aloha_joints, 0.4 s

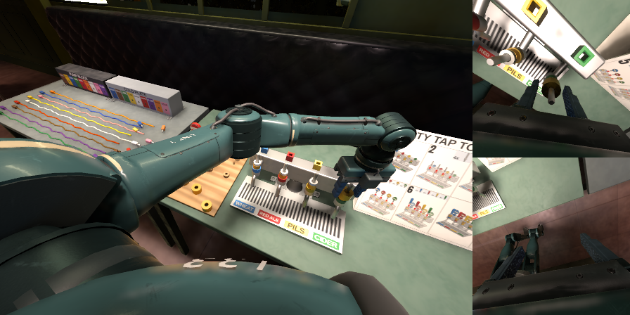R joints 9 111 12 121 -61 97 -147, 309 -368 384, 0 0 -100, 0 -100 0, 110. L joints 76 -3 -82 58 73 -90 92, 516 -59 148, 0 0 -100, 53 -85 0, 47. Torso joints 436. Base. Head 32 45. Camera 99 43 586, 60 37 -71, 52 -85 0
[1.331, -0.056, -1.428, 1.017, 1.280, -1.576, 1.611, 0.43, 0.152, 1.936, 0.218, 2.112, -1.065, 1.687, -2.558, 1.00, 0.436, 0.000, 0.000, 0.000, 0.551, 0.786]

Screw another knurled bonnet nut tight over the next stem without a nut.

[1.339, -0.054, -1.421, 1.020, 1.284, -1.586, 1.611, 0.43, 0.153, 1.936, 0.218, 2.113, -1.065, 1.687, -2.558, 1.00, 0.436, 0.000, 0.000, 0.000, 0.550, 0.786]
